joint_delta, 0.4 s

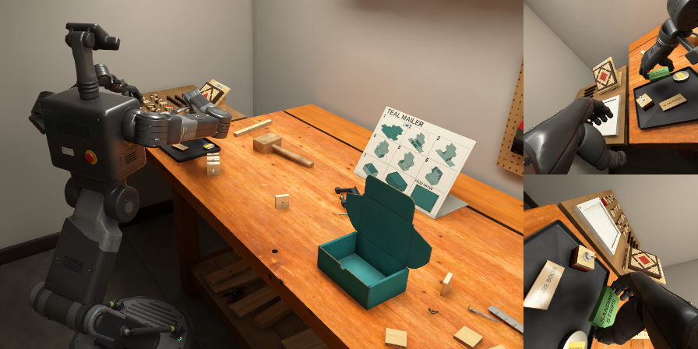R joints 75 11 -78 67 52 -54 1, 632 19 82, 28 -20 -94, 60 80 1, 70, tips 15 5 125, 21 90 126, 4 90 125, -12 85 122, -27 87 109. L joints 45 50 -26 126 46 -92 39, 462 247 202, 15 -2 -99, -98 10 -15, 65, tips 15 -7 125, 21 -87 125, 4 -87 125, -12 -87 122, -27 -87 109. Torso joints 347. Base. Camera -1101 -1168 934, 79 40 -46, 45 -89 0

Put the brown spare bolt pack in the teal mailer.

R492674520751470431659485t500512500i500491500m500497499r500501500l500500500 L545353373383422504476502t500501500i500499500m500499500r500499500l500498500 B500500500
